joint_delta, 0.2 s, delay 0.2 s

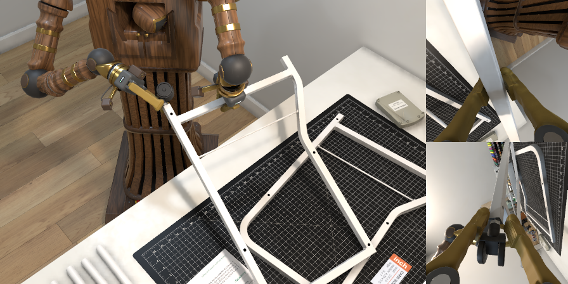R joints 38 18 129 126 24 50 150, 442 88 1008, 56 81 -16, -57 25 -78, 24. L joints 144 -7 -13 101 17 -69 104, 393 250 977, -40 -11 -91, -76 -52 39, 10. Torso joints 349. Camera 1299 252 1878, -65 -2 -76, -5 100 1

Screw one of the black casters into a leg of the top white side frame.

R504501499501502503498484 L501499500500500499501490
